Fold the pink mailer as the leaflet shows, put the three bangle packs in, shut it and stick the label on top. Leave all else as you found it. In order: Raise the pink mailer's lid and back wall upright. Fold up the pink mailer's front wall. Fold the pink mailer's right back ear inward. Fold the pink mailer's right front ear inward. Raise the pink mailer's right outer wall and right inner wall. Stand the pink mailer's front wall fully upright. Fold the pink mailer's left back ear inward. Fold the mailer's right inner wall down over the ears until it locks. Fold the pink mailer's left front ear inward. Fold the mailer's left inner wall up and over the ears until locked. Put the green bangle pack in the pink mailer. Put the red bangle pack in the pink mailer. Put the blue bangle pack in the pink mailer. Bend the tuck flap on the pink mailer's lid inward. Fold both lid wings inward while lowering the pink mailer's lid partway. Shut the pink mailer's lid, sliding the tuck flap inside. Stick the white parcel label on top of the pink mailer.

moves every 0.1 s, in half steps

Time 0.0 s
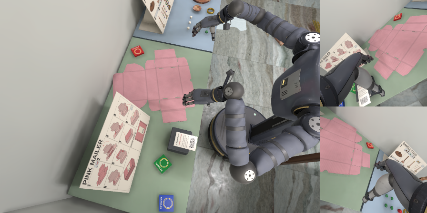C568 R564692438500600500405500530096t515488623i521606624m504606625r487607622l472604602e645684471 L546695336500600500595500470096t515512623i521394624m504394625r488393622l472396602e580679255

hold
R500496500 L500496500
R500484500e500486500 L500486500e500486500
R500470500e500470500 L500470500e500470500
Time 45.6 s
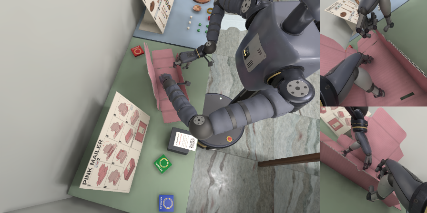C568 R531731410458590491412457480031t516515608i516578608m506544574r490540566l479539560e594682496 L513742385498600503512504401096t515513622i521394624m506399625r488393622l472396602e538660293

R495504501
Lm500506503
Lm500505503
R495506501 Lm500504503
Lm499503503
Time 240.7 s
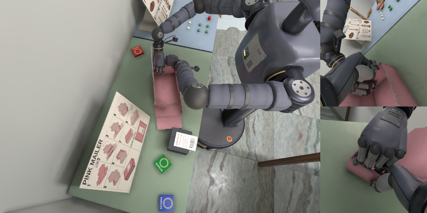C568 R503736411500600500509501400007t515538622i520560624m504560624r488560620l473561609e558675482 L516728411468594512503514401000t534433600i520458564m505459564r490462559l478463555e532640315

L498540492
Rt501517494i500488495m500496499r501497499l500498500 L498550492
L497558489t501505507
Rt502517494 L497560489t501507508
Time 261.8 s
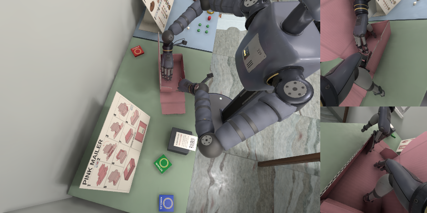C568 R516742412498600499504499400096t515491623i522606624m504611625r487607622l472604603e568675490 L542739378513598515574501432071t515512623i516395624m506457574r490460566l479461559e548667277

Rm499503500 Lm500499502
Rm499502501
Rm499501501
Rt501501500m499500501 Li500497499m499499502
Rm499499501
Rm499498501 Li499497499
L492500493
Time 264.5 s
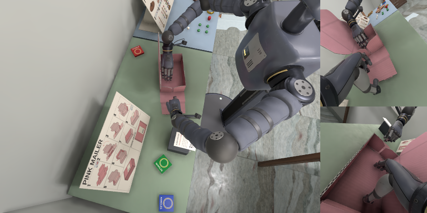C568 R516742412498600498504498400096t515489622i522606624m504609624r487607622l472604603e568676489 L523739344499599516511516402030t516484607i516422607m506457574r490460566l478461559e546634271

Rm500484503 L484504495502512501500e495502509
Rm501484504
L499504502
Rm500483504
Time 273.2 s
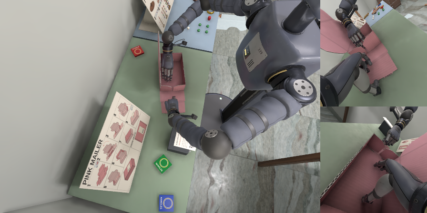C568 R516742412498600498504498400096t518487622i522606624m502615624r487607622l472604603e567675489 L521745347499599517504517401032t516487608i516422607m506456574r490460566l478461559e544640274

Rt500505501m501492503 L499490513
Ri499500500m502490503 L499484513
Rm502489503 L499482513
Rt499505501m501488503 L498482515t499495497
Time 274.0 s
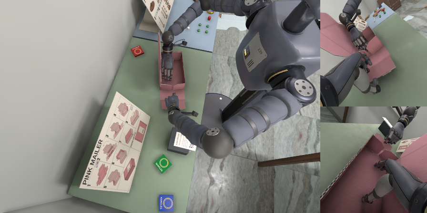C568 R516742411498600498504498400096t518488622i521606624m504611624r487607622l472604603e567675489 L521739350499598518504518402028t516482606i516422607m506456574r490460566l478461559e544635274

Rm501486503 L496484521t499499499
Rm501485503 L497482524
Rm502485503 L497482528t499499499
Rt497506501m502484504 L497484528t499500499
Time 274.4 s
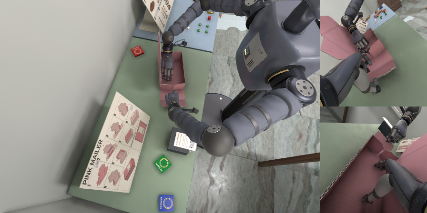C568 R516742411498600498504498400096t517487622i521606624m503610624r487607622l472604603e567675489 L521735352499598518504518402028t516483606i516422607m506456574r490460566l478461559e543632276

L498492522t499500500
Rm502485504 L498500508
R504530512m502484503 L498502480
R505530515 L498504457t500500499
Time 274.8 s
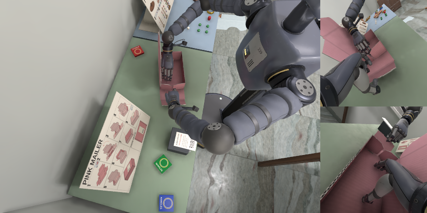C568 R516742411498600497503497400096t517488622i521606624m504609625r487607622l472604603e568675489 L521733353499598517503517402029t515483607i516422607m506456574r490460566l478461559e543630275

R505530515t497505501 L497520451
Rm501482503 L499542460t501501500
Rt496504501m501481503 L497556477e507550485
L495558492e502552497
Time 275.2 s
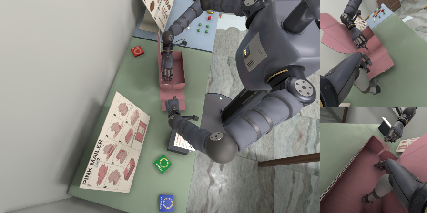C568 R516742411498600498503498400096t517489622i521606624m504609625r487607622l472604603e568676489 L521741344499598518503518402029t516483607i516422607m506456574r490460566l478461559e546637270

Rm502480503 L498538499t500501500e502534501
Le501510498
Rm502479502
hold
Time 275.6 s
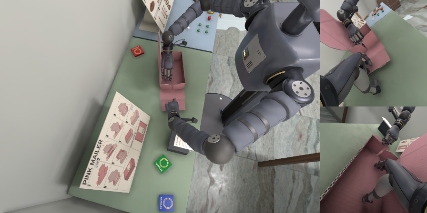C568 R516742411498600497503497400096t516489622i521606624m504607625r487607622l472604603e568677489 L522745343499598518503518402030t515484607i516422607m506456574r490460566l478461559e546641270

Rt496504500
hold
Rm502484503 L496502502
Rm502486503
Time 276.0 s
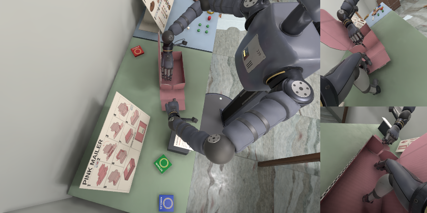C568 R516742412498600497503498400096t516490622i521606624m504603625r487607622l472604603e568676490 L522745343499598518503518402030t515484607i516422607m506456574r490460566l478461559e546641270

hold
Rm502487503
Rt495504501m502488503
hold
Rm502489503
Rm502490503
Rm502491503
hold
R505532510m502492502
Rm502493502
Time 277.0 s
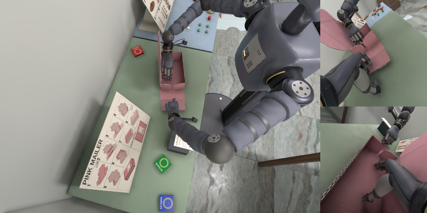C568 R516742412498600497503497400096t516490623i521606624m504603626r487607622l472604603e568676490 L522745344499598518503518402030t515484607i516422607m506456574r490460566l478461559e546641270

Rt495503500
Rm502494502
Rm502495502
Rt494503500
Rm502495502
Rm502496502
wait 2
Rm502497502
hold
Rm502498501
hold
Rm502498501
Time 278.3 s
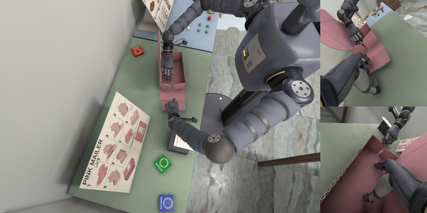C568 R516742412498600498502498400096t515491623i521606624m504605625r487607622l472604603e568676490 L522745344499598518503518402030t515484607i516422607m506456574r490460566l478461559e546641270

Rm502499502
hold
hold
Rm503499502
hold
Rt495502500m503500502
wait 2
Rm502500501
hold
Rm502501501 L497502505
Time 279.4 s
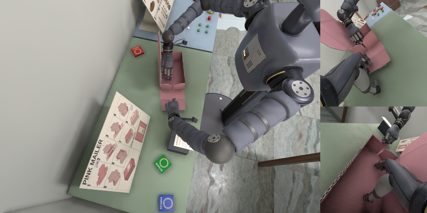C568 R516742412498600498502498400096t516492623i521606624m504605625r487607622l472604603e568676490 L522745344499598518503518402030t515484607i516422607m506456574r490460566l478461559e546641270

L496502519
L495502527503500499500
L496502530
L496502530503498499500
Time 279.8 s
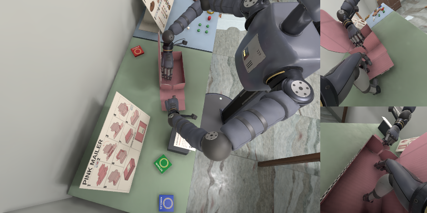C568 R516742412498600498502498400096t516492623i521606624m504606625r487607622l472604603e568676490 L521745349499598519504519402030t516484607i516422607m506456574r490460566l478461559e545642272

L495500532503498499500
Rm502502501 L495494527503500499500
L496478521503500499500
L497462517507500500500
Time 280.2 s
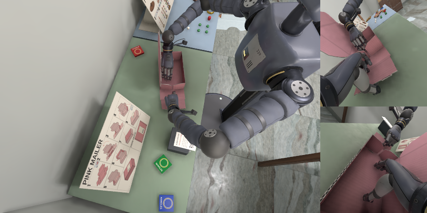C568 R516742412498600498502498400096t516492623i521606624m504606625r487607622l472604603e568676490 L521743354499598521504521402030t516484607i516422607m506456574r490460566l478461559e543642274

Rm502502502 L494446517518500501500
L495440520528500500500
L496442526533500499500
L497446528535500500500
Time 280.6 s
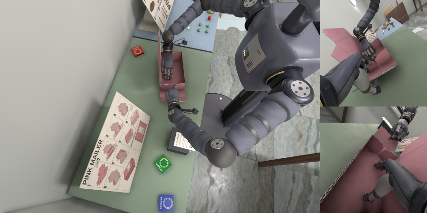C568 R516742412498600498502498400096t516492623i521606624m504606626r487607622l472604603e568676490 L521730360498592539504539408030t516484607i516422607m506456574r490460566l478461559e548643267

L495450532537500501500
Rm502503501 L494456536537500501500
L493462538535500500500
L494466545531500500500
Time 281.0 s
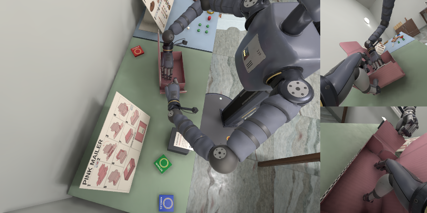C568 R516742412498600498502498400096t516492623i521606624m504606626r487607622l472604603e568676490 L520719368497578562503562422030t516484607i516422607m506456574r490460566l478461559e553653263

L495470558523500500500
L494476571514500499500
Rm502503500 L494488580t501500500
L493498585
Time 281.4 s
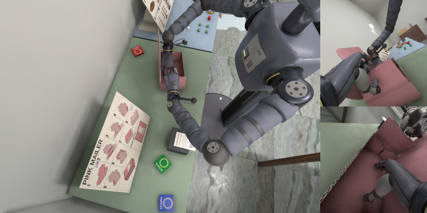C568 R516742412498600498502498400096t515492623i521606624m504606625r487607622l472604603e568676490 L520712385497571571502571429030t516484607i516422607m506456574r490460566l478461559e550659270

Rm502504500 L494510583
L495516570
L496512537
L495504497496498500500
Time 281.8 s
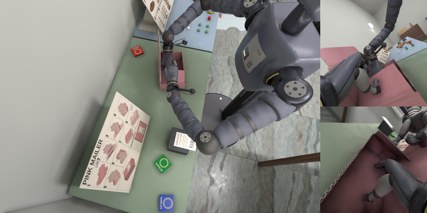C568 R516742412498600498502498400096t515493623i521606624m504606625r487607622l472604603e568676490 L519714396497571570503570429030t516484607i516422607m506456574r490460566l478461559e545664279

L492498455487498499500
L491496427478500498500
Rt496501500 L491496415473500498500
L491498415471500499500
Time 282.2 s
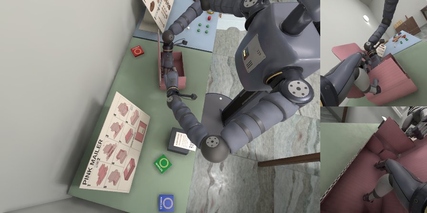C568 R516742412498600498502498400096t515493623i521606624m504606625r487607622l472604603e568676490 L519713380497582557504557418030t516485607i516422607m506456574r490460566l478461559e546651272

L490502417471502499500e502404480
L489498418473502498500e505402491
Rm502504501 L489482421473500498500e511398493
L489466426471500499500e518398494
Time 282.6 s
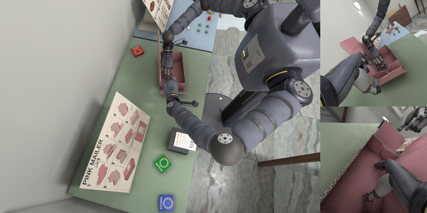C568 R516742413498600498502498400096t516493623i521606624m504607625r487607622l472604603e568676490 L517710361498592540504540408030t516485607i516422607m506456574r490460566l478461559e548630268

L490456428471500499500e524402496
L493460442476500497500e524422498
L494478471485500498500e515454502
L494496494
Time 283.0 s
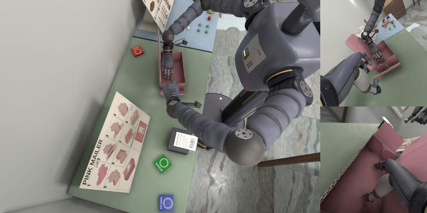C568 R516742412498600498502498400096t515493623i521606624m504606625r487607622l472604603e568676490 L517704351498597526505526404030t516485607i516422607m506456574r490460566l478461559e553614267

hold
hold
hold
Rm502504501
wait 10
Rt497501501
hold
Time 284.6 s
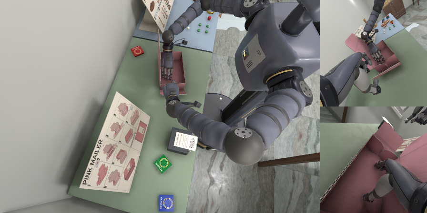C568 R516742412498600498502498400096t516493623i521606624m504606625r487607622l472604603e568676490 L517704351498597526505526403030t516485607i516422607m506456574r490460566l478461559e553614267

hold
hold
Rt496500499
Rt496499499
hold
